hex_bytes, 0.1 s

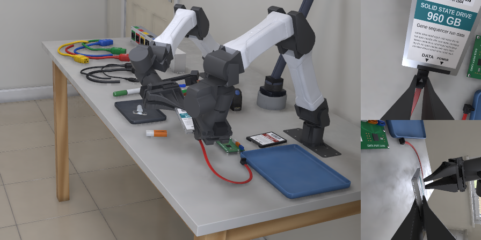R 51 535 1379, 49 34 -80, 13 -94 -32, 6. L 83 565 1278, -14 94 31, 93 1 37, 13. Camera 641, 2 38 92, 100 -6 0

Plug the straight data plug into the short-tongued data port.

800800800800800800FFF800800800800800800F61
